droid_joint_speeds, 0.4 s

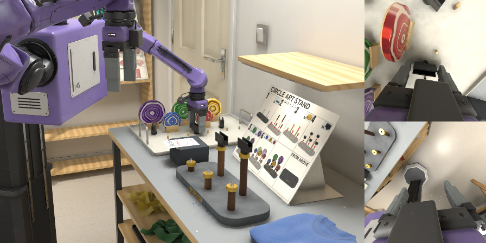R joints 153 70 61 128 78 130 -170, 336 -255 430, 0 0 -100, 0 -100 0, 94. L joints 63 95 80 83 -65 -63 44, 326 638 34, 0 0 -100, 68 -74 0, 70. Torso joints 817. Base. Camera 707 -1243 665, -22 93 -30, 97 23 0

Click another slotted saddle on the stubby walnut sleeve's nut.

[0.00, 0.00, 0.00, 0.00, 0.00, 0.00, 0.00, 0.00, 0.00, 0.00, 0.00, -0.01, 0.01, 0.00, -0.01, 0.52, 0.000, 0.000, 0.000, 0.000]
